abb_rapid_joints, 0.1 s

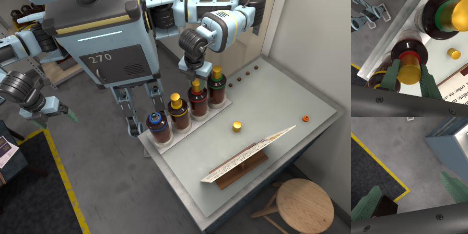R joints 124 47 -99 117 -72 90 -110, 379 -198 284, 0 0 -100, 0 100 0, 110. L joints 93 79 -70 138 98 -99 23, 285 326 233, 0 0 -100, 59 81 0, 35. Torso joints 506. Base. Camera 832 263 910, -53 -5 -85, 13 98 -14
T_ROB_R: MoveAbsJ [123.6,46.9,-98.9,117.5,-72.1,90.2,-110.5], vmax, fine, tool0;
T_ROB_R: g_MoveTo 110.0;
T_ROB_L: MoveAbsJ [92.6,78.7,-70.0,138.1,98.2,-99.4,23.5], vmax, fine, tool0;
T_ROB_L: g_MoveTo 35.5;
Set_torso [506.1];
Set_base [0.0,0.0,0.0];

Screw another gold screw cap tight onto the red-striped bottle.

T_ROB_R: MoveAbsJ [123.8,46.9,-98.8,117.6,-72.0,90.2,-110.4], vmax, fine, tool0;
T_ROB_L: MoveAbsJ [92.5,78.9,-69.9,138.3,98.0,-99.3,22.4], vmax, fine, tool0;
T_ROB_L: g_MoveTo 47.5;
Set_base [0.1,0.1,0.0];
